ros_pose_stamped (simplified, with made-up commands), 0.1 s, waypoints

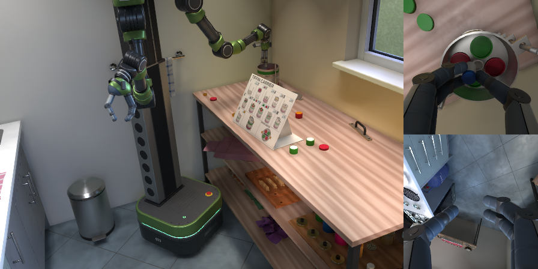R 351 -620 1180, 28 -42 -87, 36 88 -31, 36, tips 0 -27 145, 12 26 147, -12 26 147. L 239 805 972, 0 -1 -100, -33 95 -1, 10, tips 0 14 145, 12 -13 146, -12 -14 146. Base. Camera 1427 -1504 1762, -55 70 -45, 81 58 -9
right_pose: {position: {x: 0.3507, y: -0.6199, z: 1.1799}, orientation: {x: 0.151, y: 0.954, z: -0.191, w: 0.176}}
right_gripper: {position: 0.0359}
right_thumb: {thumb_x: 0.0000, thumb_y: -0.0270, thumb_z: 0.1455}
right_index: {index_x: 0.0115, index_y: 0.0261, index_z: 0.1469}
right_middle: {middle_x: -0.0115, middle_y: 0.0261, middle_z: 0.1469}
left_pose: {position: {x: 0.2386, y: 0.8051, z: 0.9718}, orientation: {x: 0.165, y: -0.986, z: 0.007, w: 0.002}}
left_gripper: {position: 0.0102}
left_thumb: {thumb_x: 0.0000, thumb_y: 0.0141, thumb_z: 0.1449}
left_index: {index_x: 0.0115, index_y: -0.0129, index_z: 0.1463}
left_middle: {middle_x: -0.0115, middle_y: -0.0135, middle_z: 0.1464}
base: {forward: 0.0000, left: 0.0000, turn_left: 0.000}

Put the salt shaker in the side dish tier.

right_pose: {position: {x: 0.3508, y: -0.6203, z: 1.1796}, orientation: {x: 0.151, y: 0.954, z: -0.191, w: 0.177}}
right_gripper: {position: 0.0360}
right_thumb: {thumb_x: 0.0000, thumb_y: -0.0272, thumb_z: 0.1459}
right_index: {index_x: 0.0115, index_y: 0.0260, index_z: 0.1470}
right_middle: {middle_x: -0.0115, middle_y: 0.0260, middle_z: 0.1470}
left_pose: {position: {x: 0.2436, y: 0.8313, z: 0.9463}, orientation: {x: 0.170, y: -0.986, z: 0.004, w: -0.005}}
left_gripper: {position: 0.0000}
left_thumb: {thumb_x: 0.0000, thumb_y: 0.0024, thumb_z: 0.1401}
left_index: {index_x: 0.0115, index_y: -0.0043, index_z: 0.1429}
left_middle: {middle_x: -0.0115, middle_y: -0.0027, middle_z: 0.1424}
base: {forward: 0.0002, left: -0.0002, turn_left: 0.000}
